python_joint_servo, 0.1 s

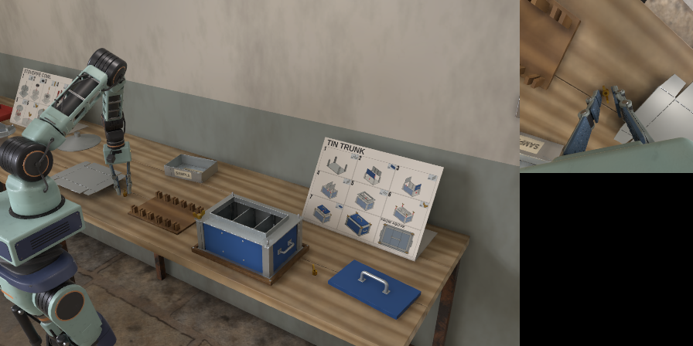R joints 3 57 36 101 -51 40 13, 484 206 34, 0 0 -100, -76 65 0, 26. Torso joints 441. Base. Camera -611 -1253 972, 72 53 -45, 58 -81 -3
arm.servo_j([0.045, 0.991, 0.629, 1.763, -0.883, 0.694, 0.223])
arm.gripper.move(0.026)
torso.move(0.441)
base.move(0.000, 0.000, 0.000)

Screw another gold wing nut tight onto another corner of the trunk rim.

arm.servo_j([0.045, 0.992, 0.629, 1.763, -0.884, 0.695, 0.221])
arm.gripper.move(0.000)
